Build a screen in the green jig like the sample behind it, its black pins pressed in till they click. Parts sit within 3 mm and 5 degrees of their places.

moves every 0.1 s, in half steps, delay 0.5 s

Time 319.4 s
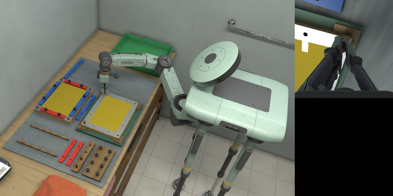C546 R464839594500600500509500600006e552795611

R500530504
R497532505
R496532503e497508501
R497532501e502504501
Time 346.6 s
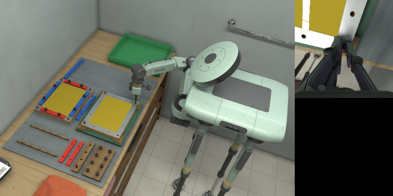C546 R513841576501600500510500600010e595793612

R500498500
hold
hold
hold
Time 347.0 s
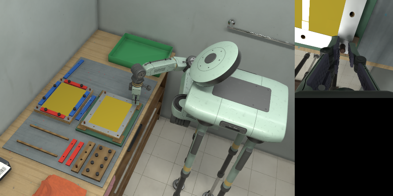C546 R513841576501600500510500600016e595792612

hold
hold
R500506500
R500512500
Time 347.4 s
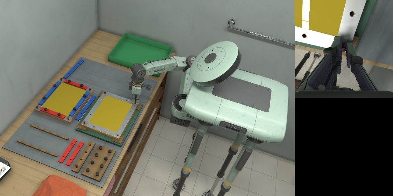C546 R513840576501600500510500600007e595792612

R500518500e504500500
R500522500
R500528500500500500500
R500532500
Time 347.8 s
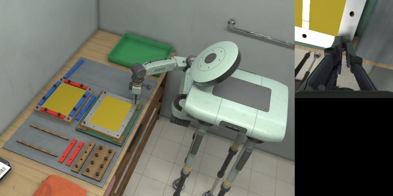C546 R513840576501600500510500600006e595792612

R500528500
hold
hold
R500512500
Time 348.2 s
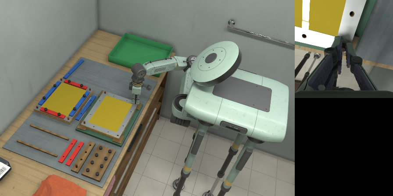C546 R513841576500600500510500600006e595791612

R500504500500500500510
R500502500
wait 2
R498496499500500500508
R494472494
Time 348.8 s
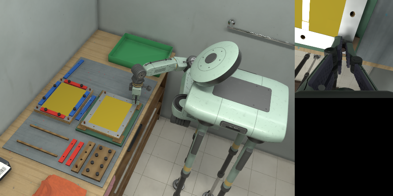C546 R513842575500600500510500600006e595792612

R489450483
R466458448e440456498
R444482414e400450496
R431496395e376452490
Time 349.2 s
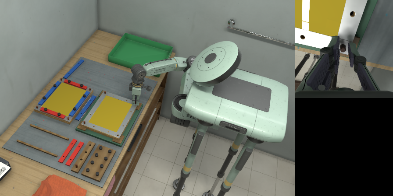C546 R513842576500600500510500600016e595793612

R430500393e372458481
R430500393e360492482
R429500392e358504474
R430502393e362506461
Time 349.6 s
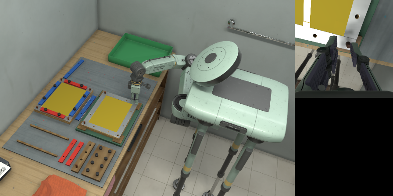C546 R510834571500600500510500600024e589787612

R430502393e364514450
R430502393
R430502393
R430500393
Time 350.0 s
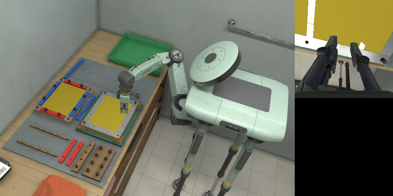C546 R495834548500600501510499600024e561779609

R429500392e408490410
R429502394e417492406
R427500391e422498400
R428502393e430504397
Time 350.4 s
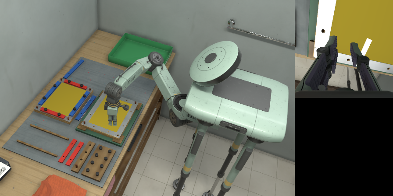C546 R480834525501600500510499600024e532781598

R428506393e436510391
R428514393e444516388
R432520398e452524390
R438526408e462526398
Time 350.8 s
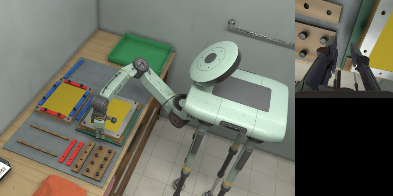C546 R465834502501600501510499600024e511779579

R449528425e472524412
R470518459e487514452
R489508487
R496502503
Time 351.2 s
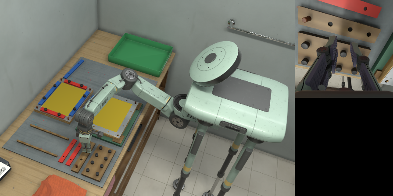C546 R450835479501600501510499600024e497781555

hold
hold
hold
R497514501
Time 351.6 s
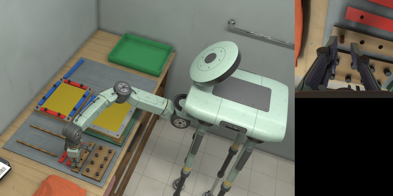C546 R440840463501600501510499600024e491785537

R497528501
R497532501
R499524502500500500476
R500514500
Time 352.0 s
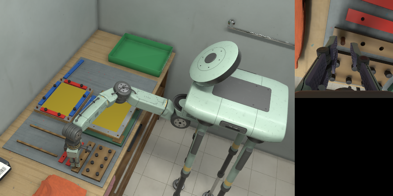C546 R440840463500600500510500600024e491786537

hold
hold
hold
hold
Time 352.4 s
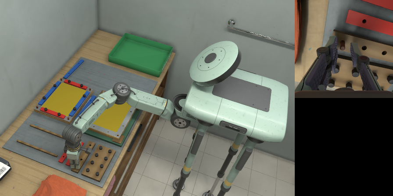C546 R439845463500600500510500600024e490788538

hold
hold
R500494500
R500468500
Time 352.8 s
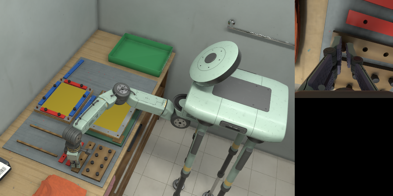C546 R439846463500600500510500600007e490789538

R504440505e511468501
R525428525e519456528
R551432550e527456560
R571454572e535464591
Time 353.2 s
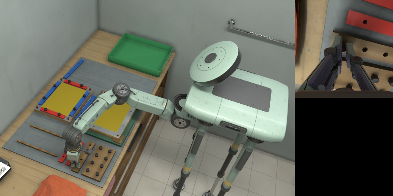C546 R439846463500600500510500600006e490789538

R583484583e539482605
R590500586e536514610
R590502586
R589502588
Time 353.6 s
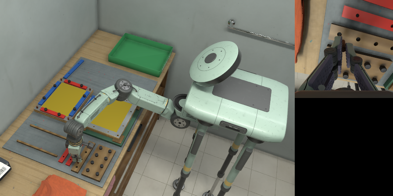C546 R443834466499600500510500600006e492783540

R591502589
R591504589e572504595
R589504588e577506589
R575502572e567510570
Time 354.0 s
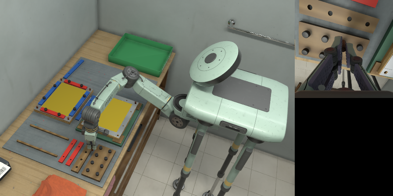C546 R460830483499600500510500600006e500779561

R557504555e554510552
R533504531
hold
hold
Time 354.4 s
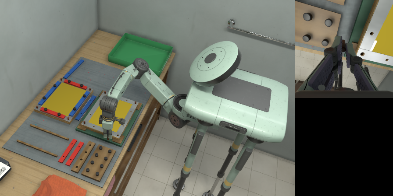C546 R479830503499600500510500600006e513781583

hold
R500510500
R500518500
R500520500
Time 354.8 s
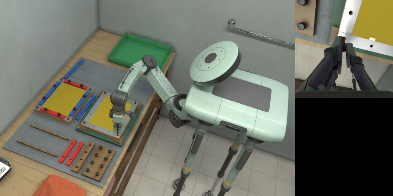C546 R490831512500600500510500600006e525783594

R500516500
R500514500
R500510500
R500508500
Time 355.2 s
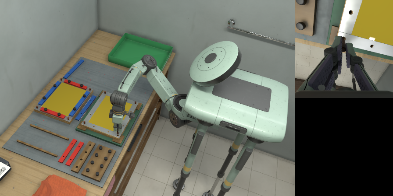C546 R490832512500600500510500600006e525783594

R498508499
R498510499
R500510500
R500510500
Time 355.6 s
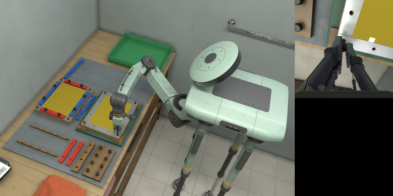C546 R490836512500600500510500600006e524785595

R500510500
hold
hold
R501506503
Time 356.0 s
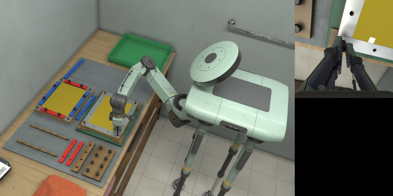C546 R489837512500600500510500600006e524786595

R503508504
hold
R501512503
R501518503
R500524500
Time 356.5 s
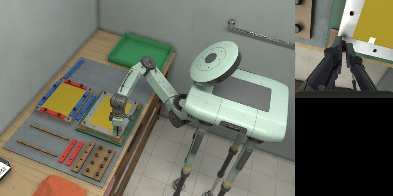C546 R489837512500600500510500600006e524786595

R500528500
R500528500
R500530500
R502528501
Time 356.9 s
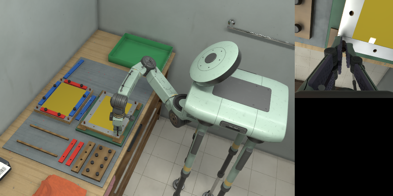C546 R490837512499600500510500600006e524786595

R501526503
R500526504
R498528504
R496530503
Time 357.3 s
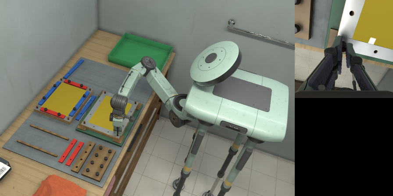C546 R490839512499600500510500600006e524787595

R497530501
R498532499
R500534500
hold
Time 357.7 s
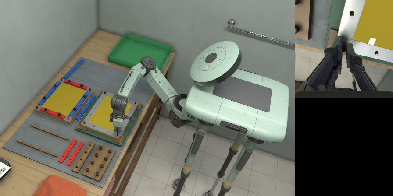C546 R490839512499600500510500600005e524788596

R499534502
hold
hold
R502512501e502498501
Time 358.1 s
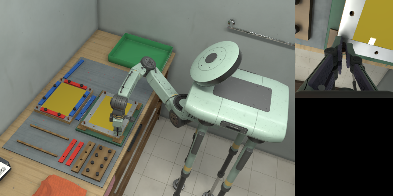C546 R490839512499600500510500600005e524788595

R502494501e504490500
R502490501e503490499
R502494501
R500506500
R500516500
R498522499
